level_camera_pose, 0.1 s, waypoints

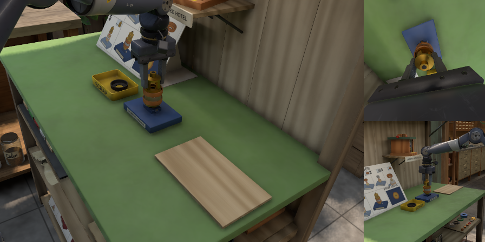R -49 459 832, 0 100 0, -82 0 -57, 43. Base. Camera 1436, 4 58 82, 100 -7 0
R488615458500600500418500443043 B500500500

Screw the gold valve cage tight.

R488615458500600500419500442053
